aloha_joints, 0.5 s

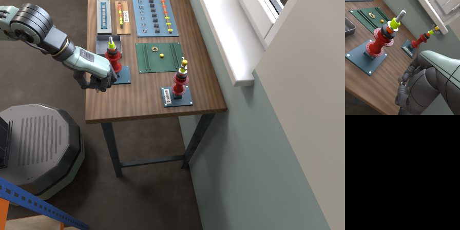R joints 29 -7 114 8 -72 -28, 477 -180 856, -6 -15 -99, 100 -6 -5, 3, tips 22 41 128, 24 73 131, 8 54 76, -13 52 67. Torso joints 724. Base. Camera 529 -666 1467, 23 48 -85, 96 -24 13
[0.499, -0.121, 1.981, 0.132, -1.259, -0.492, 0.03, 0.022, 0.041, 0.128, 0.024, 0.073, 0.131, 0.008, 0.054, 0.076, -0.013, 0.052, 0.067, 0.724, 0.000, 0.000, 0.000]

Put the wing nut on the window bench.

[0.503, -0.140, 1.783, 0.141, -1.036, -0.529, 0.00, 0.023, 0.047, 0.125, 0.025, 0.067, 0.129, 0.008, 0.054, 0.077, -0.013, 0.052, 0.067, 0.724, 0.000, 0.000, 0.000]
